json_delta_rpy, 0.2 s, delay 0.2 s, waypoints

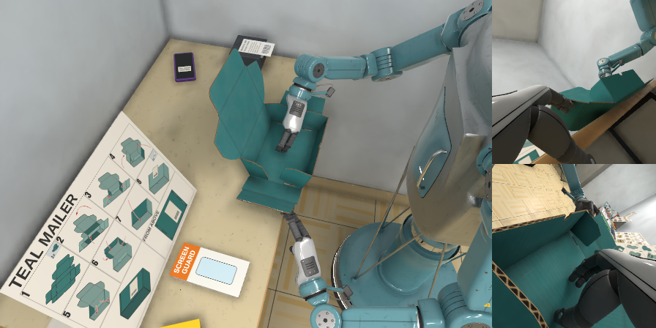R 501 -71 799, 27 3 -96, -2 100 3, 50, tips 16 14 124, 21 79 126, 4 79 125. L 427 211 778, 52 -73 -44, -25 36 -90, 96, tips 15 12 123, 21 -104 125, 4 -106 125. Base. Camera 427 672 1630, 15 -60 -79, -97 -25 0

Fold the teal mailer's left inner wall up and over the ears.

{"right": {"position": {"x": -1.1, "y": -1.2, "z": -12.4}, "rotation": {"roll": 0.4, "pitch": 0.8, "yaw": 0.0}, "thumb": {"thumb_x": 4.4, "thumb_y": 0.5, "thumb_z": 0.9}, "index": {"index_x": -0.5, "index_y": 0.2, "index_z": -0.8}, "middle": {"middle_x": 0.2, "middle_y": -0.3, "middle_z": -0.1}}, "left": {"position": {"x": 17.2, "y": -26.5, "z": 70.0}, "rotation": {"roll": 17.4, "pitch": 12.4, "yaw": -1.5}, "thumb": {"thumb_x": 0.1, "thumb_y": -0.6, "thumb_z": 0.5}, "index": {"index_x": -0.1, "index_y": -2.4, "index_z": -0.8}, "middle": {"middle_x": 0.3, "middle_y": -0.2, "middle_z": -0.3}}, "base": {"forward": 0.1, "left": -0.5, "turn_left": 0.0}}
